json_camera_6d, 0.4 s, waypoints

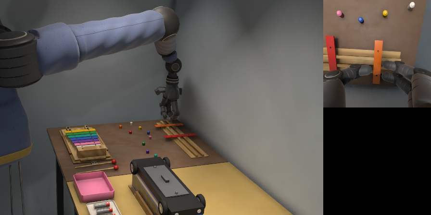R 38 56 2031, -6 95 30, -35 -30 89, 25, tips 0 -24 159, 15 23 161, -15 23 160. Base. Camera 719, 6 -95 -31
{"arm": {"position": [0.038, 0.056, 2.031], "rotation": [-0.935, 0.049, -0.351, -0.349, -0.304, 0.887], "gripper": 0.025, "thumb": [0.000, -0.024, 0.159], "index": [0.015, 0.023, 0.161], "middle": [-0.015, 0.023, 0.160]}, "base": [0.000, 0.000, 0.000]}

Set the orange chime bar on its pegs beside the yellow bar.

{"arm": {"position": [0.036, 0.077, 2.038], "rotation": [-0.935, 0.051, -0.350, -0.349, -0.304, 0.887], "gripper": 0.025, "thumb": [0.000, -0.024, 0.159], "index": [0.015, 0.023, 0.161], "middle": [-0.015, 0.023, 0.160]}, "base": [0.000, 0.000, 0.000]}
